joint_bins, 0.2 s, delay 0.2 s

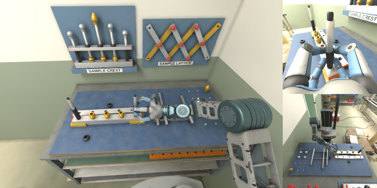R joints 100 -104 42 103 -59 -10 88, 500 155 126, 37 87 -32, 56 -48 -68, 33, tips 0 -26 156, 26 0 156, 0 26 157, -26 0 157. Torso joints 588. Base. Head -4 43. Camera 23 158 686, 73 -5 -68, -6 -100 0

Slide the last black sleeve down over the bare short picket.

128 128 128 128 128 128 128 81 128 120 128 136 128 128 128 136 128 119 128 128 128 128 128 128 128 128
